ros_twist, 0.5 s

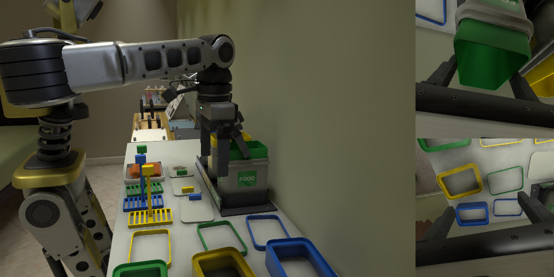R 355 -415 252, 0 0 -100, 0 100 0, 110. L 525 -144 178, 47 -3 -88, 6 100 0, 86. Base. Camera 194 -959 457, 25 93 -27, 96 -26 0

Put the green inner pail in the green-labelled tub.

right_twist: {linear: {x: 0.000, y: 0.000, z: 0.000}, angular: {x: 0.00, y: 0.00, z: 0.00}}
right_gripper: {position: 0.110}
left_twist: {linear: {x: 0.000, y: 0.000, z: -0.012}, angular: {x: 0.00, y: 0.00, z: 0.00}}
left_gripper: {position: 0.104}
cmd_vel: {linear: {x: 0.000, y: 0.000}, angular: {z: 0.000}}
